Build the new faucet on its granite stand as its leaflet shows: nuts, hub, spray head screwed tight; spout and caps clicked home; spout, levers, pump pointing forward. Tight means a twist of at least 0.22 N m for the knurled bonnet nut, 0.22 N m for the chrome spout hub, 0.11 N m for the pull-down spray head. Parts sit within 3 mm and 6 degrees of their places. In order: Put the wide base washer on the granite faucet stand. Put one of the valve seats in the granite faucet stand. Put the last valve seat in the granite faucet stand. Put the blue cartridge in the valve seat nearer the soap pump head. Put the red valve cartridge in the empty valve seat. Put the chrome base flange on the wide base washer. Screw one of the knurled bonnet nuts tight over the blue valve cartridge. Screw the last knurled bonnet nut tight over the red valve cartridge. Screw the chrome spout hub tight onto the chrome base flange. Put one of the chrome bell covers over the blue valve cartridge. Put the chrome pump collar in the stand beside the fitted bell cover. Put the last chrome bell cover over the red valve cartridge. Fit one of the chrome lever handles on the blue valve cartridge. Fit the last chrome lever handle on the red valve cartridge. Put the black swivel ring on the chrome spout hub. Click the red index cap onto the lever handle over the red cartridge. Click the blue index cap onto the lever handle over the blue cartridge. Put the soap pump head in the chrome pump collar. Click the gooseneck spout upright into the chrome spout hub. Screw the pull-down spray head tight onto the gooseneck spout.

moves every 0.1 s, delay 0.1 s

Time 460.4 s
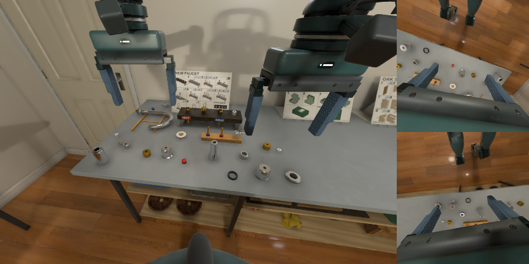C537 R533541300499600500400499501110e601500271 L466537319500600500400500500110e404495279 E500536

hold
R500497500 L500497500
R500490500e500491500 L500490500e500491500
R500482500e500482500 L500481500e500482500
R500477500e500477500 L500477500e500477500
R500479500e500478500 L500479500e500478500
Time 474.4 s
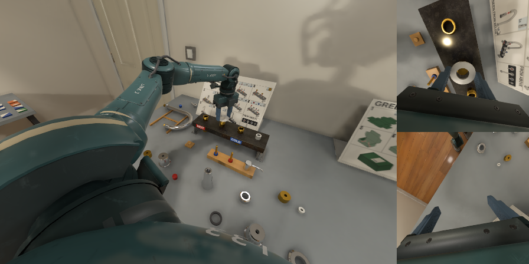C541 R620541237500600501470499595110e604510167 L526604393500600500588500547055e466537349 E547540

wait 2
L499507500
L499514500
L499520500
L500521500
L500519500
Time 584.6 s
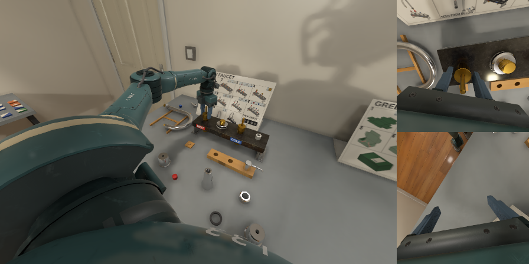C541 R620541237500600501470499595110e604510167 L504609406500600500567500426046e456545350 E547540

L500500500501446501500e500497501
L500500500500447500500
L500500500500446500500
L500501500500445500500
L500500500500446500500
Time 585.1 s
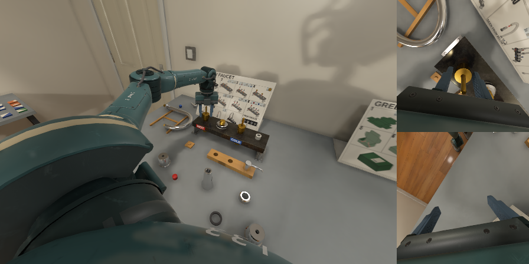C541 R620541237500600501470499595110e605510167 L504609406500600500599500514046e455545350 E547540

L500500500500446500500
L500500500500447500500
L500500500500445500500e500497501
L500500500500446500500
L500500500500449500500
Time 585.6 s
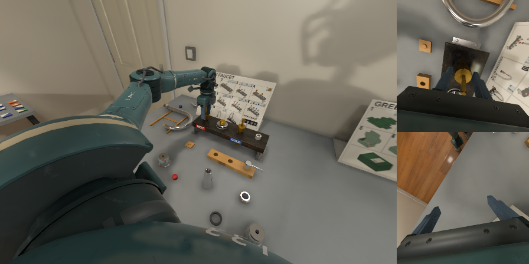C541 R620542237500600501470499595110e605511167 L504609406500600500544500590046e455545350 E547540

L500500500500468500500
L500500500500488500500
hold
L500500500500500500492
hold
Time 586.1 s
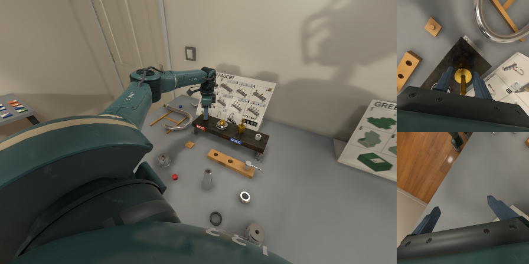C541 R620542237500600501470499595110e605510167 L504609406500600500506500600046e456545350 E547540

L500500500500500500492
L500500500500501500492
hold
L500500499500500500492
L500500499500503500500
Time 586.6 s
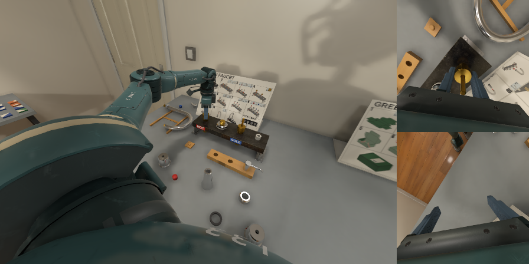C541 R620542237500600501470499595110e605510167 L504609406500600500507500600037e456545350 E547540

L500500499500521500500
L500500499500542500500
L500500499500552500500
L500500499500554500500
L500500499500554500500
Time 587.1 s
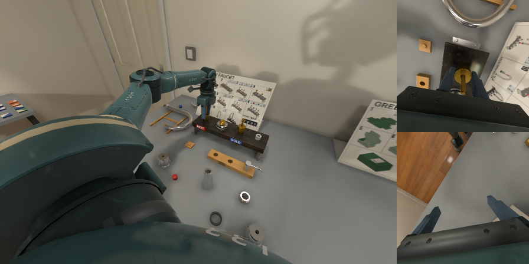C541 R620542237500600501470499595110e605510166 L504609406500600501560500580037e455545350 E547540

L500500499500554500500
Re499500500 L500500499500554500500e501498500
L500499499500555500500
L500499499500554500500
L500499499500555500500
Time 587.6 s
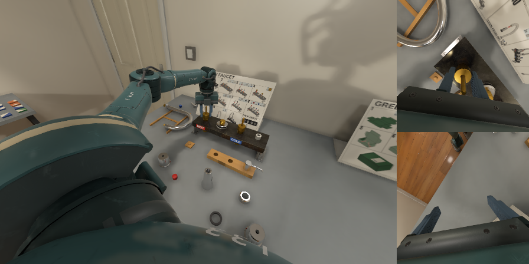C541 R620541237500600501470499595110e604510166 L504609406500600500600500495037e455544350 E547540

L500499499500554501500
L500499499500554501500
L500499499500554500500
L500499499500554500500
L500499499500554500500
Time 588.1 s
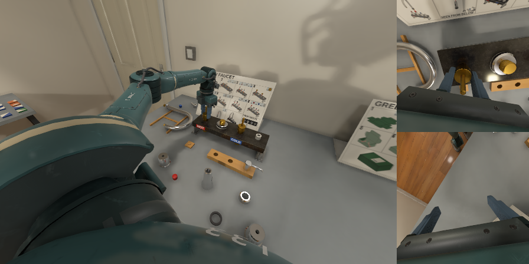C541 R620541237500600501470499595110e604510167 L504609406500600500551500414037e455545349 E547540

L500499499500554500500
L500499499500554500500
L500499499500554500500e501498501
L500499499500553500500
L500499499500554500500
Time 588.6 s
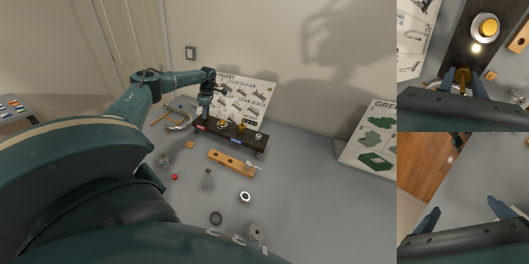C541 R620541237500600501470499595110e604510166 L504609406500600500459500409037e455546350 E547540

L500499499500555500500
L500499499500555500500
L500499499500555500500
L500499499500551500500
L500499500500533500500
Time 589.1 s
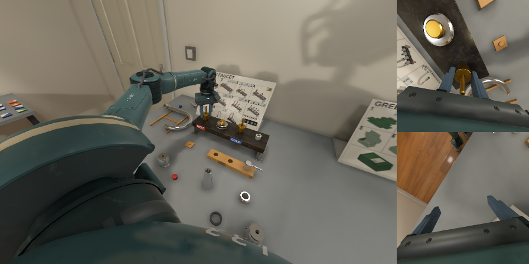C541 R620542237500600501470499595110e604510167 L504609406500600500402500482036e455546350 E547540

L500499500500514501500
hold
hold
L500499500500501500516
hold
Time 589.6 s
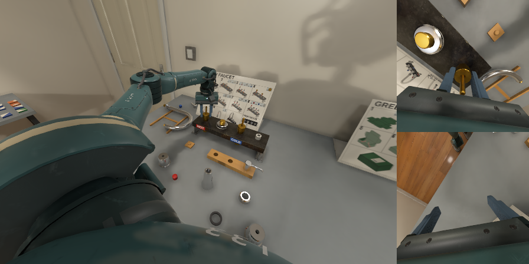C541 R620542237500600501470499595110e604510167 L504609406499600500400499502036e456546350 E547540

hold
hold
L499498500
L499486500500497500500
L498471499500493500500
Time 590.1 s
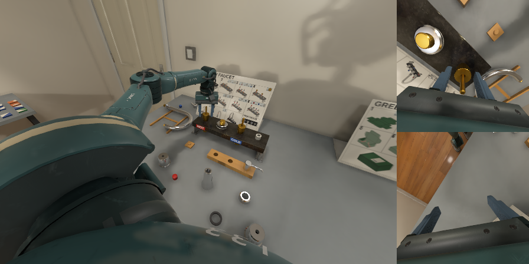C541 R620542237500600501470499595110e604510167 L504608406499600500400499502052e455546350 E547540

L493460497500484500500
L484457495500476500510e481481497
L469468491500472500500
L457484487500471500500
L451501485500471500500
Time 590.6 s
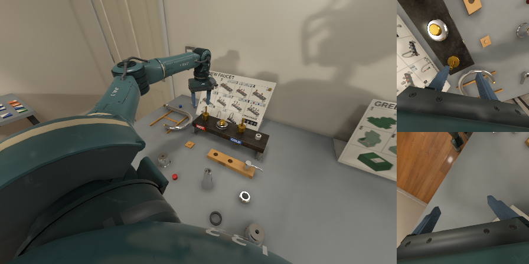C541 R620542237500600501470499595110e604510167 L495590403499600500406499466062e447539349 E547540

L450510485499471500500
L451514484499472500500
L451513484500471500500
L450511484500471500500
L449509485499471500500
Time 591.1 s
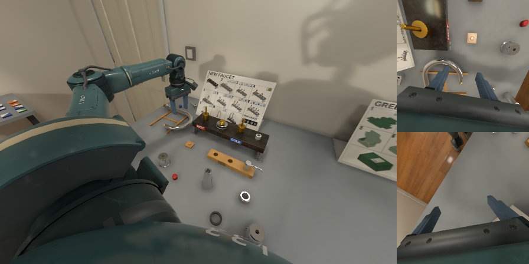C541 R620542237500600501470499595110e604510167 L469595394500600501436500423062e422542340 E547540

L449509484499471500500
L450508484500472500500
L450506484500472500500e471509469
L449505484500471500500
L449506484499471500500
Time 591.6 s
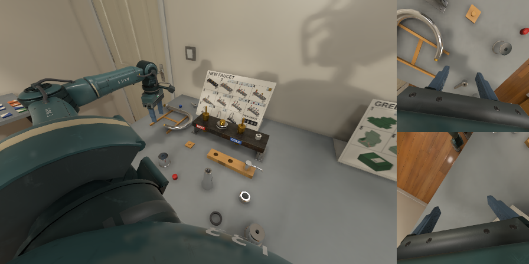C541 R620541237500600501470499595110e604510167 L443599386500600500483500401062e403546325 E547540

L450506485499472500500
L450505485500472500500e481508470
L448505484500471501500
L449506484500472501500
L449506484500472500500
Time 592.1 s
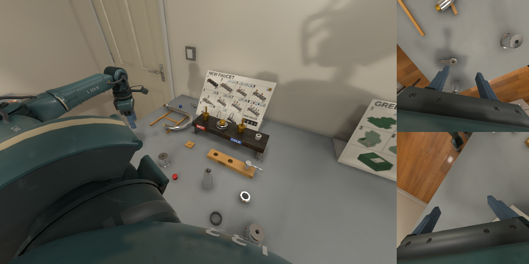C541 R620541237500600501470499595110e604510167 L416602377500600500535500406062e392550308 E547540

L449507484500471500500e489505473
L450509484500471500500e492507478
L454513486500473500500e494506482
L459516488500476500500e495503483
L472517491500482501500e497503489
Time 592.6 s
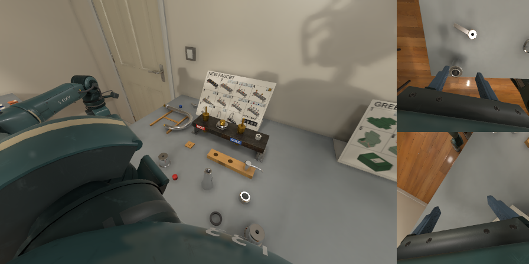C541 R620542237500600501470499595110e604510167 L390607369500600500576500435062e386552295 E547540

L486515495500489501500e499503496
L495511498500494500500e500504499
L499508500
hold
hold
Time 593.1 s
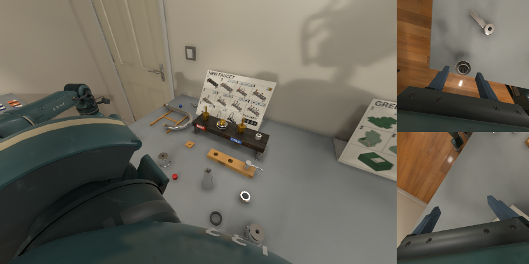C541 R620541237500600501470499595110e604510167 L385613367500600500585500448062e386554292 E547540

hold
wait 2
L500510500
L500519500499501501500
L501523500
L501522500
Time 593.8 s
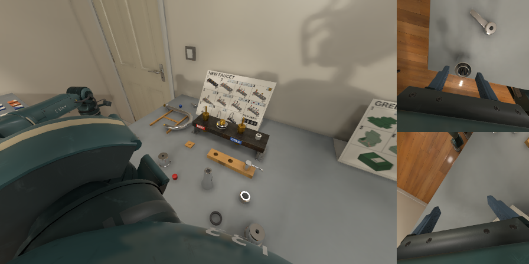C541 R620541237500600501470499595110e604510167 L385617367500600500585500447062e386554293 E547540

L500517500e501506499
L500511500e501505499
L500505500e501504500
hold
hold
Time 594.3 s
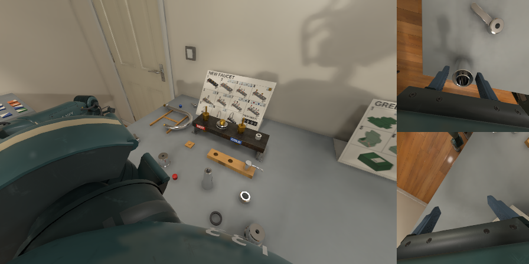C541 R620541237500600501470499595110e604510167 L385624367499600499585500447062e387557294 E547540

L500500500500500500492
hold
L500500500500500500492
hold
L500500500500500500492
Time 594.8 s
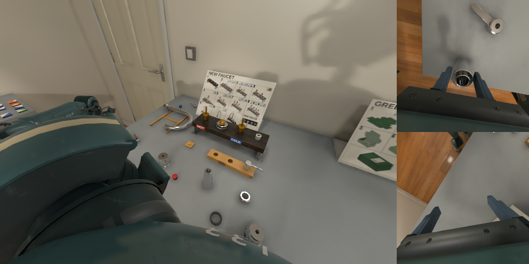C541 R620542237500600501470499595110e604510167 L385625367499600499585500447049e387557294 E547540

hold
L500500500500500500492
hold
hold
hold
L508489501500495500500
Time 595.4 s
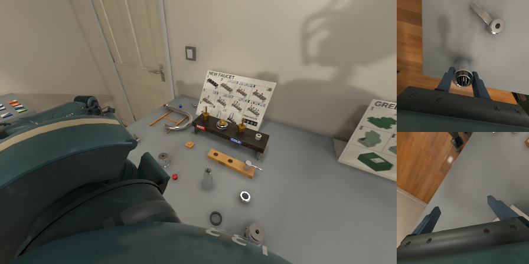C541 R620541237500600501470499595110e604510167 L385625367499600499585500447041e387557294 E547540

L518478503500490500500
L533473506500484500500
L545475508500480500500e503497511
L552479509500478500500e505499515
L553482509500478500500e507500519
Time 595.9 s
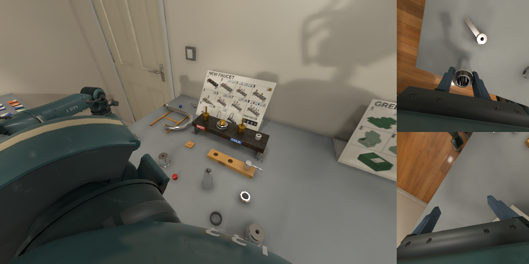C541 R620541237500600501470499595110e604510167 L397615369499600499594501466041e387555296 E547540

L554483509500477500500
L555484510500477500500
L555485510500477500500
L555486509500477500500e516495530
L554485509500477500500e517495529
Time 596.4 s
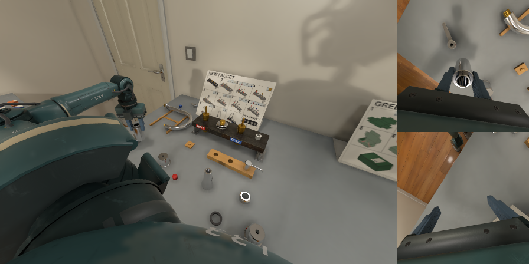C541 R620541237500600501470499595110e604510167 L425607375499600499600501506041e392552308 E547540

L554485509500477499500e521492532
L555485509500477499500
L554485509500478500500
L554485509500478500500
L553486509500477500500
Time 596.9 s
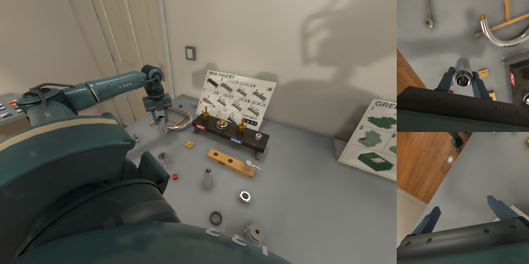C541 R620541237500600501470499595110e604510167 L454600380500600499589501545041e403547325 E547540

L554485510501477500500
L554484509501477500500
L553485509500478499500e539484523
L553486509500478499500
L553485510500478500500
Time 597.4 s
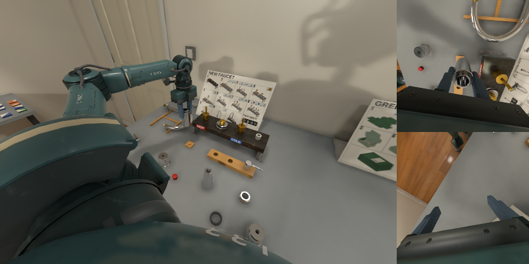C541 R620541237500600501470499595110e604510167 L482593385500600499563501577041e423540340 E547540

L554486509500477500500
L556486509501477500500
L554489509501478500500
L552493508500479500500
L547498508500480499500
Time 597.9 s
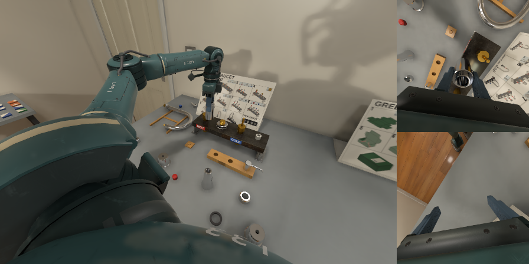C541 R620542237500600501470499595110e604510167 L511587390500600499527501596041e449534348 E547540

L533504506501485499500
L518509503501491500500
L505510502500496500500
L501507500500498500500
hold
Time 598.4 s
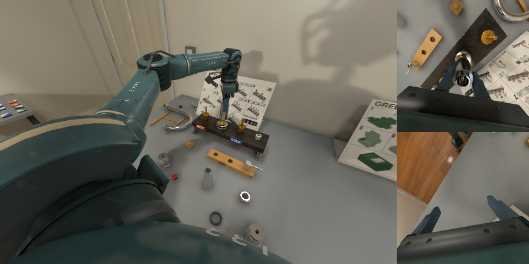C541 R620542237500600501470499595110e604510167 L526590393501600500504500600041e465535349 E547540

hold
hold
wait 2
L500504500
L499509500
L499511500
